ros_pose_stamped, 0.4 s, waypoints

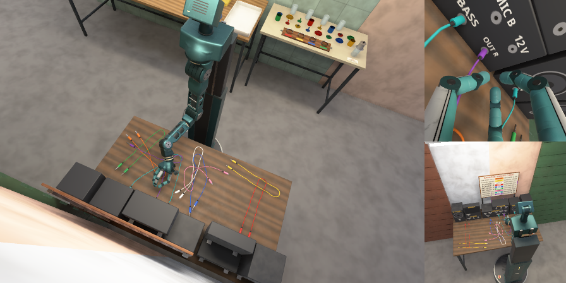R 551 -20 84, 92 -8 -38, 11 -88 46, 20, tips 0 -19 152, 15 9 151, -17 10 152. Base. Camera 831 304 1374, -47 -10 -88, -39 91 11
pose: {position: {x: 0.5512, y: -0.0198, z: 0.0840}, orientation: {x: 0.810, y: 0.180, z: 0.533, w: 0.169}}
gripper: {position: 0.0199}
thumb: {thumb_x: 0.0000, thumb_y: -0.0186, thumb_z: 0.1517}
index: {index_x: 0.0148, index_y: 0.0085, index_z: 0.1511}
middle: {middle_x: -0.0165, middle_y: 0.0095, middle_z: 0.1522}
base: {forward: 0.0000, left: 0.0000, turn_left: 0.000}

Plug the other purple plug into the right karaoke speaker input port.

pose: {position: {x: 0.4897, y: -0.0921, z: 0.0851}, orientation: {x: 0.853, y: -0.005, z: 0.450, w: 0.263}}
gripper: {position: 0.0222}
thumb: {thumb_x: 0.0000, thumb_y: -0.0193, thumb_z: 0.1521}
index: {index_x: 0.0166, index_y: 0.0093, index_z: 0.1517}
middle: {middle_x: -0.0175, middle_y: 0.0095, middle_z: 0.1522}
base: {forward: 0.0002, left: 0.0000, turn_left: 0.000}
